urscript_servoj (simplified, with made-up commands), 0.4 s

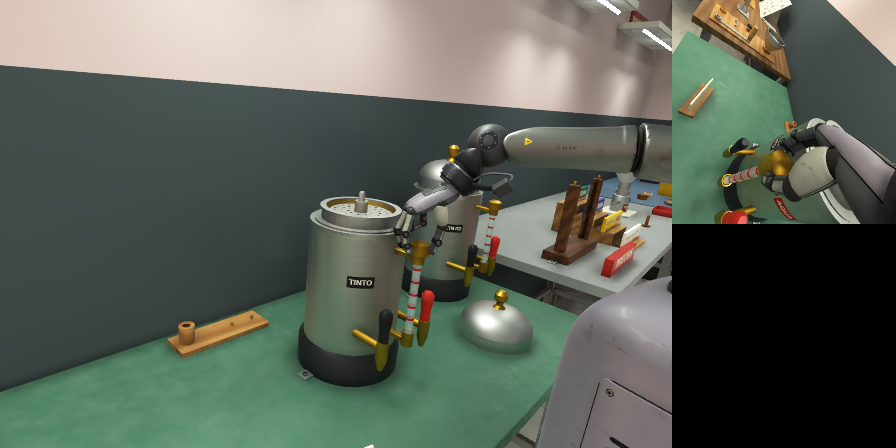R joints 147 57 40 104 136 54 147, 477 -158 287, -2 -1 -100, 51 86 -2, 25, tips 14 21 104, 21 58 105, 5 59 106, -8 36 47. Torso joints 696. Base. Camera -14 345 525, 80 -53 -29, -53 -84 7
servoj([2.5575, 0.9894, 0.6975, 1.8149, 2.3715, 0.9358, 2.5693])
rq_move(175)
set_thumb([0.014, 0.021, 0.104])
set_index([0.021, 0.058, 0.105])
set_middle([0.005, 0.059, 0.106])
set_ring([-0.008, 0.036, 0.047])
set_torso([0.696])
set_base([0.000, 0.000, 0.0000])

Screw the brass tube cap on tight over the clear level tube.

servoj([2.7699, 0.9201, 0.4813, 1.9638, 2.2120, 0.7338, 3.0168])
rq_move(221)
set_thumb([0.016, 0.037, 0.099])
set_index([0.019, 0.050, 0.103])
set_middle([0.005, 0.049, 0.102])
set_base([0.000, 0.000, -0.0002])
